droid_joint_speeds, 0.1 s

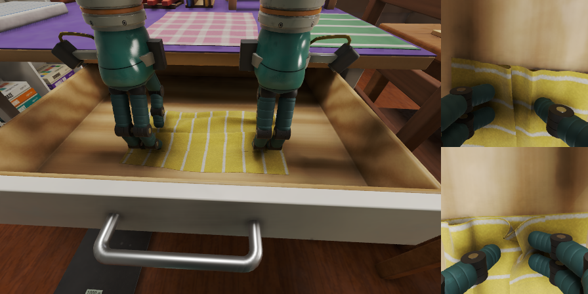R joints 105 46 -92 115 77 -72 -85, 400 -54 696, -1 -1 -100, -100 0 1, 24, tips 0 -21 145, 12 20 146, -12 20 147. L joints 100 58 -90 121 -106 72 89, 397 125 695, -1 1 -100, 100 1 -1, 35, tips 0 26 146, 12 -26 146, -12 -25 146. Torso joints 368. Base. Head 3 46. Camera 174 4 890, 70 4 -72, 5 -100 0

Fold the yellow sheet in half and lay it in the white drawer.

[0.01, 0.00, 0.00, 0.01, 0.01, -0.01, 0.00, 0.79, 0.000, 0.000, 0.000, 0.000, 0.000, 0.000, 0.000, 0.000, 0.000, 0.01, 0.01, 0.01, 0.01, 0.02, 0.01, 0.00, 0.72, 0.000, 0.000, 0.000, 0.000, 0.012, 0.009, 0.000, -0.012, 0.006, -0.001, 0.000, 0.000, 0.00, 0.00, 0.00]
